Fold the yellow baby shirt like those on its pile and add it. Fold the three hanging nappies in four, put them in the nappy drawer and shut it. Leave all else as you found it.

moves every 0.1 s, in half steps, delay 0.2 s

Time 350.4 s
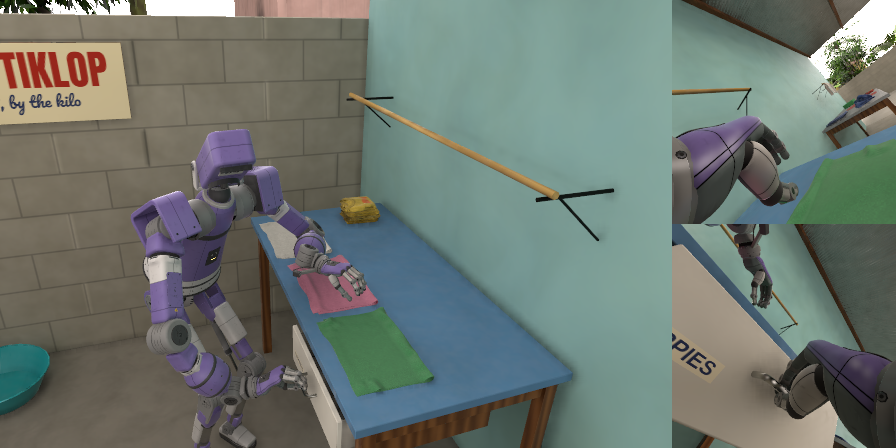C525 R479777550593537495537407499000t516540622i521550622m505557624r488561622e385723536 L519719591556568454447573543035t515478624i521428625m504428625r487427622e480718699

R452496484
R452496484
R452496484
R455496484
R456496486
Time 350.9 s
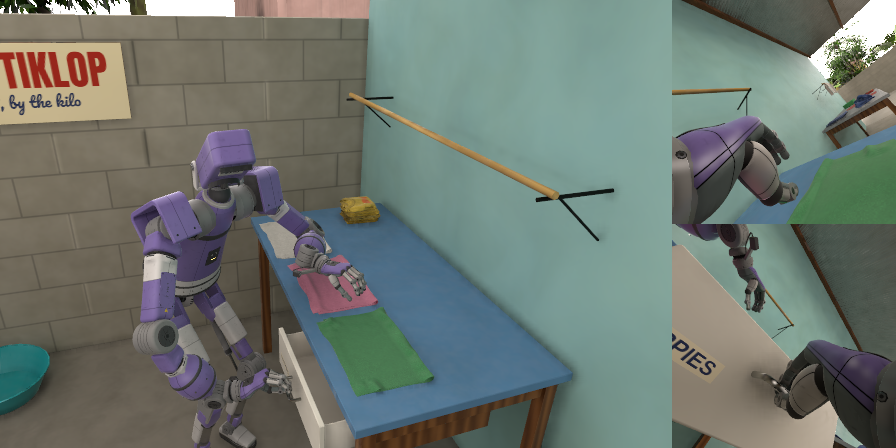C525 R467777546593537495537407499000t516540623i521550622m505557624r488560622e377720533 L519719591556568454447573543035t515478624i521428625m504428625r487427622e480718699

R456496486
R459496486
R462496487
R466496488
R469496489
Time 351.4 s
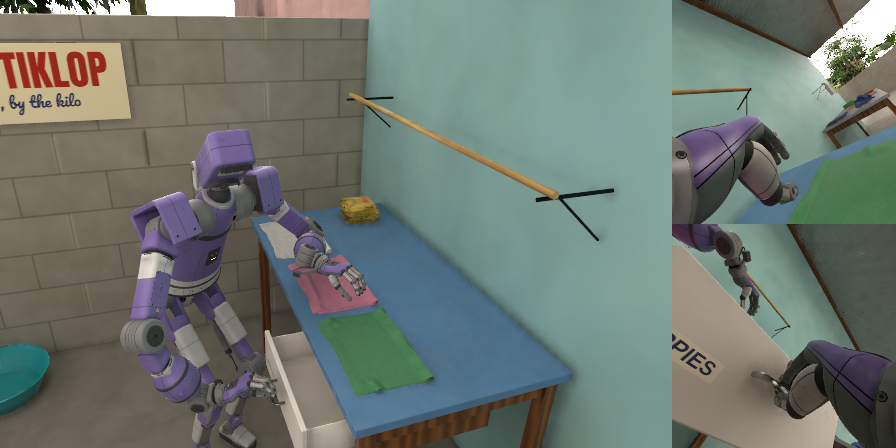C525 R457777542593537495537407499000t516540623i521550622m505557624r488560622e372718531 L519719591556568454447573543035t515478624i521428625m504428625r487427622e480718699

R473496491
R477496493
R481496495
R488496497
R493496498
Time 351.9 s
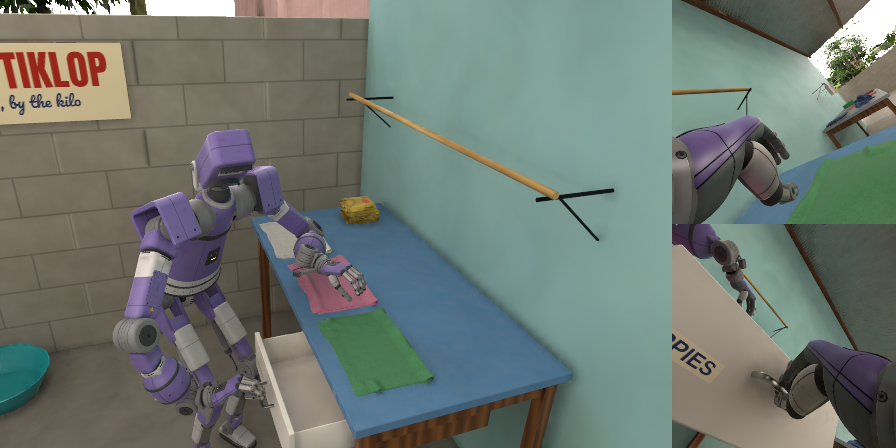C525 R449777540593537495537407499000t516540623i521550622m505557624r488560622e367716530 L519719591556568454447573543035t515478624i521428625m504428625r487427622e480718699

hold
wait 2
R497496500
R494496499
R492496499
R489496499
